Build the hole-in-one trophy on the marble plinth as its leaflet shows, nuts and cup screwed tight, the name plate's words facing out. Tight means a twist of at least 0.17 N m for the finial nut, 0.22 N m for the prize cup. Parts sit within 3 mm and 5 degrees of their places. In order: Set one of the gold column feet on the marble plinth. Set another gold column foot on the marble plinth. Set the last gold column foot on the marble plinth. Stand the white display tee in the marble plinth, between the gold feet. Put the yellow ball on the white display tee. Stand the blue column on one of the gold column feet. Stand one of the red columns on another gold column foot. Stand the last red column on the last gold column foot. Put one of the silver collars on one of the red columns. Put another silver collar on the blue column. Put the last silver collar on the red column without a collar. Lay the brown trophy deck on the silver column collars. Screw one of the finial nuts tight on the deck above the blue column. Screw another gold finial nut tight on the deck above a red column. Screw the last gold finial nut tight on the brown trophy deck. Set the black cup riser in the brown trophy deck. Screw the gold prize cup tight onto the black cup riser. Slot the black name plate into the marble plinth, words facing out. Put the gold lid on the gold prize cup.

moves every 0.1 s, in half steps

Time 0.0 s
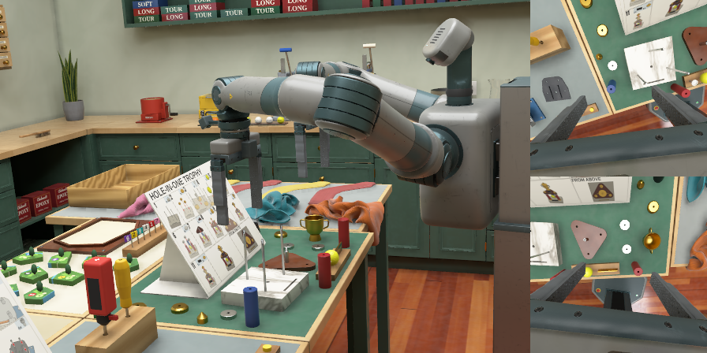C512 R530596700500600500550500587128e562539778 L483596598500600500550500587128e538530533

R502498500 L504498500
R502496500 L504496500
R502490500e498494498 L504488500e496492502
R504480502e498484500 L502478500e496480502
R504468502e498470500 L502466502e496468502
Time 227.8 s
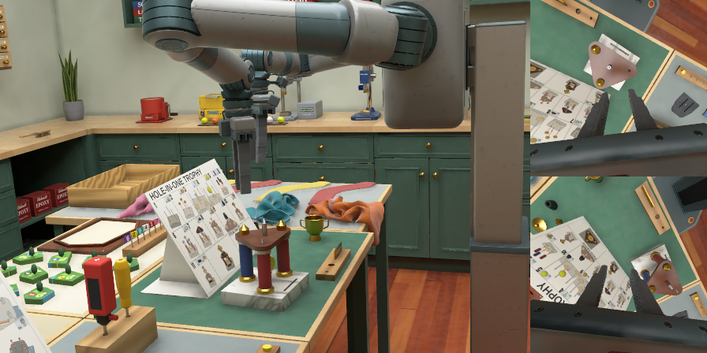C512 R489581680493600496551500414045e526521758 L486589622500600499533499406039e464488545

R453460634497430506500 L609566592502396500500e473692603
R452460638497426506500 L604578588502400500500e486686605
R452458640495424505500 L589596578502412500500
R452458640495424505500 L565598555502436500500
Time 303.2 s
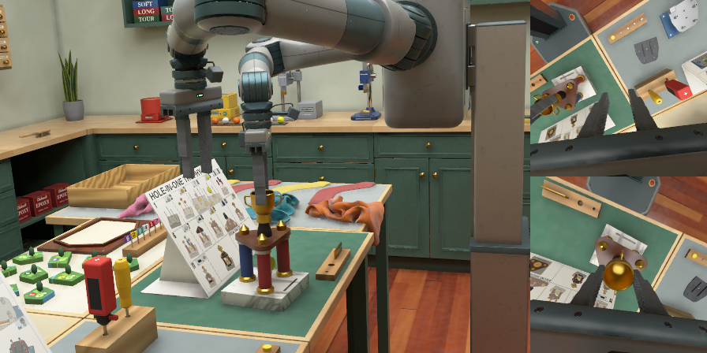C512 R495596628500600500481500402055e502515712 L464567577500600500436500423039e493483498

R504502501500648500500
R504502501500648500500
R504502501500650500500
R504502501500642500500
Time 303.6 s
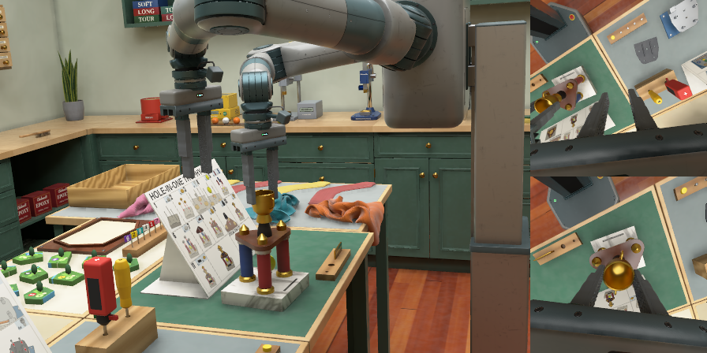C512 R495596628500600500416500446055e502520712 L464567577500600500436500423039e493483498

R504502501500604500500
R504502501500560500500
hold
hold
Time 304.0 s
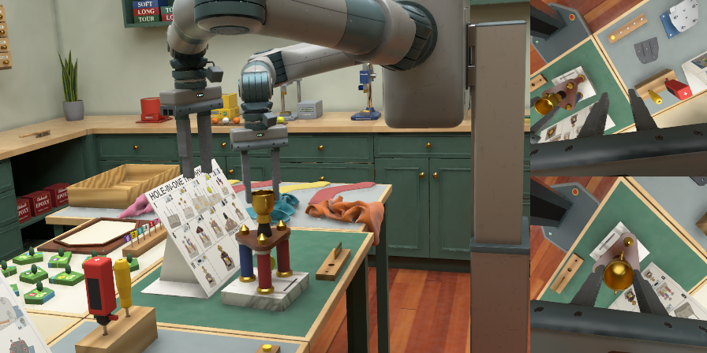C512 R495596628500600500402500479055e503523712 L464567577500600500436500423039e493483498

hold
hold
R502498500
hold
hold
hold
R502498500500500500500
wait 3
R502498500500500500540
R502498500500500500540
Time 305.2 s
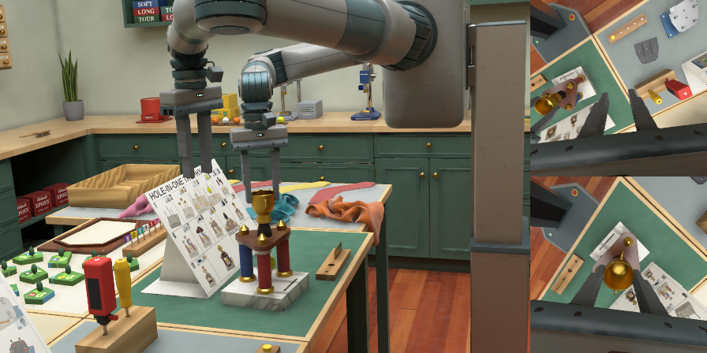C512 R495596628500600500402500480058e503523712 L464567577500600500436500423039e493483498

R504498501500500500540
R504498503500498500514
hold
hold
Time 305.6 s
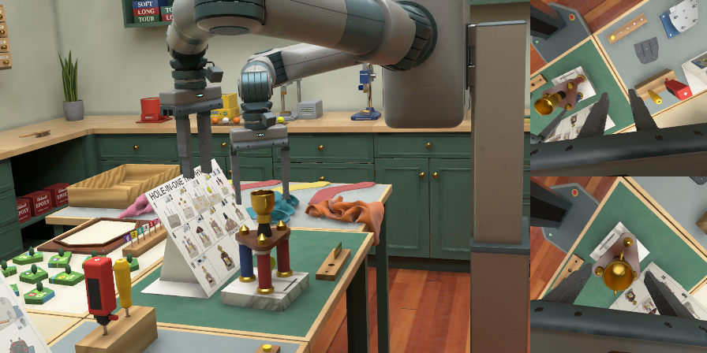C512 R495596628500600500402500480104e503523713 L464567576500600500436500423039e493483498

R504500501500490500500
R504500501500452500500
R504502499500410500500
R502502500500378500500
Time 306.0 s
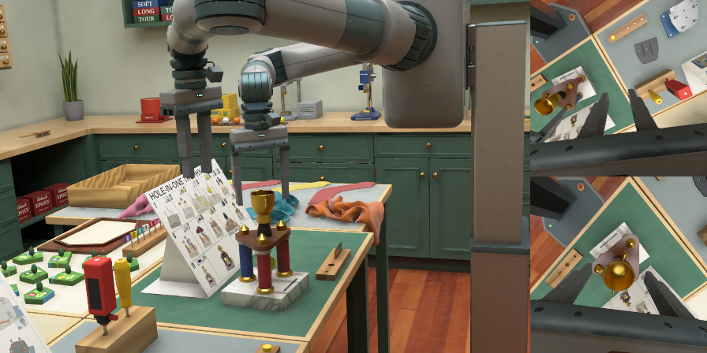C512 R495596628500600500408500461104e503522712 L464567577500600500436500423039e493483498

R502500500500362500500
R502498500500358500500
R504498503500356500500
R504498501500356500500e495472495
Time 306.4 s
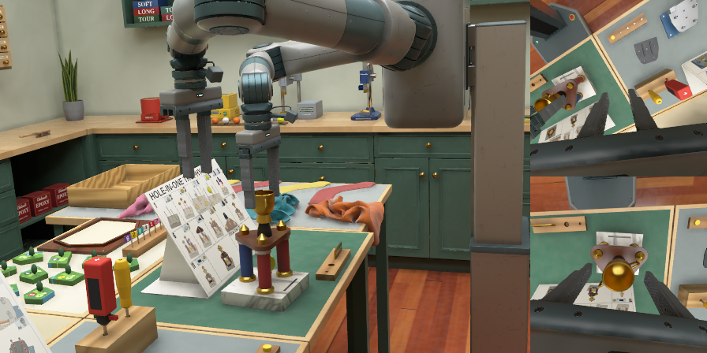C512 R495596628500600501460501408104e502519712 L464567577500600500436500423039e493483498

R502498502500356500500
R502498500500356500500
R502498500498358500500
R504498501498358500500
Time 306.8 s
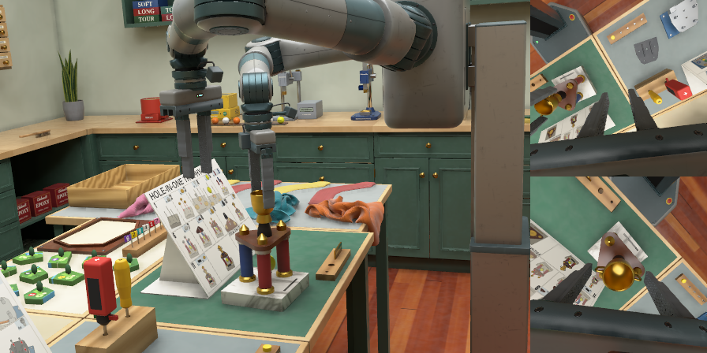C512 R495596628500600501537501407104e501514711 L464567577500600500436500423039e493483498

R504498501500356500500
R504498503500356500500
R502498500500356500500e497476495
R502498500500356500500
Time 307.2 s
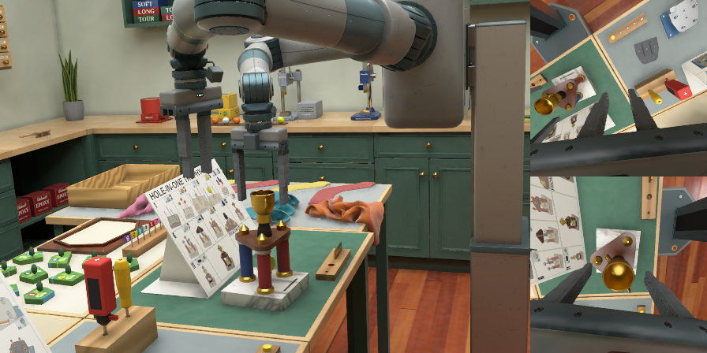C512 R495596628500600500592500460104e501511711 L464567577500600500436500423039e493483498

R504498501500356500500
R504498503500356500500
R504498503500356500500
R502498502500358500500
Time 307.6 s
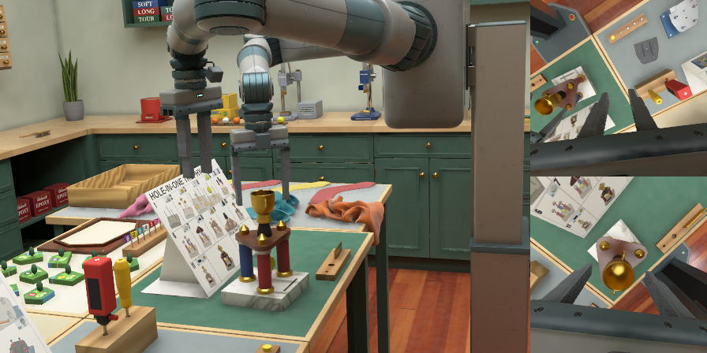C512 R495596628500600500593500537104e501508710 L464567577500600500436500423039e493483498

R502498500500358500500
R502498500500358500500
R502498500500356500500
R504498503502356500500e498480491
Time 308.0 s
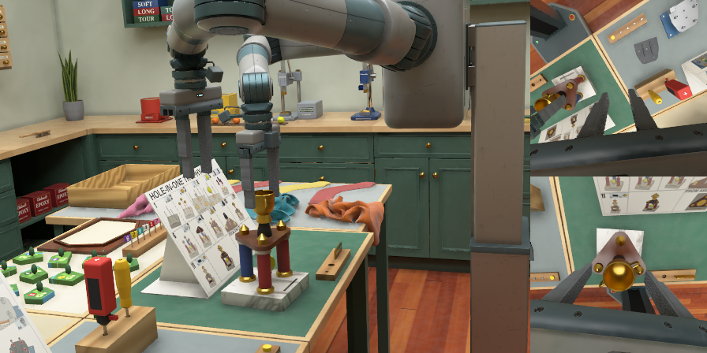C512 R495596628500600500540500592104e500506710 L464567577500600500436500423039e493483498

R504498503502356500500
R504498501500356500500
R504498501500356500500
R502498502500356500500
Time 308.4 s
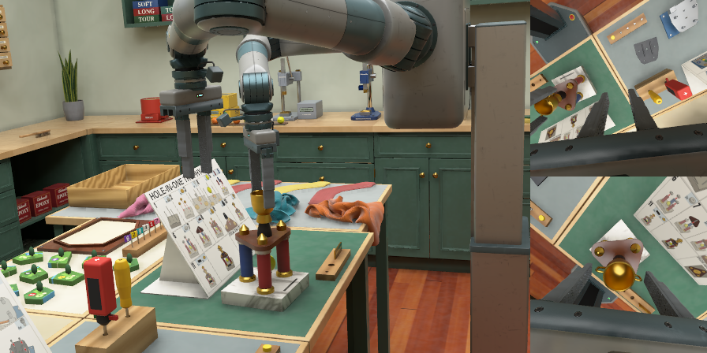C512 R495596628500600500463500593104e500503709 L464567577500600500436500423039e493483498

R502498502500356500500
R502498500500356500500
R502498500500366500500
R504498501500404500500
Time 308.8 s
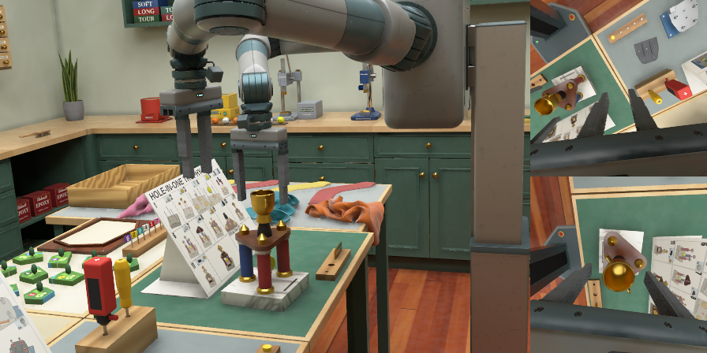C512 R495596628500600500408500540104e500502709 L464567577500600500436500423039e493483498

hold
hold
hold
hold
